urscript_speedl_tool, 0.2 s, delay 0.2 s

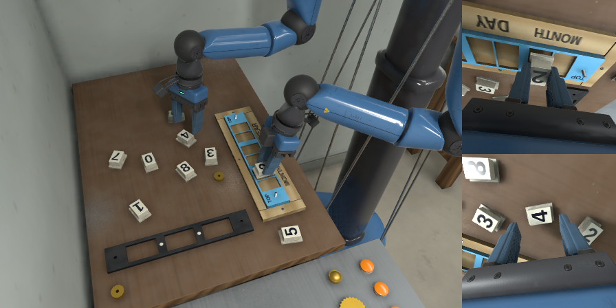R -122 718 755, -11 99 -13, -79 0 61, 60. L 86 727 613, -28 96 -9, 32 0 -95, 27. Base. Camera 782, 0 75 67, 100 0 0

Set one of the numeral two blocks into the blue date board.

speedl(in_tool([0.001, 0.005, 0.062, 0.00, 0.00, 0.00]), a=5) # right
rq_move(92) # right
speedl(in_tool([0.004, -0.005, 0.012, -0.03, -0.05, 0.01]), a=5) # left
rq_move(206) # left
set_base([0.000, 0.000, 0.00])
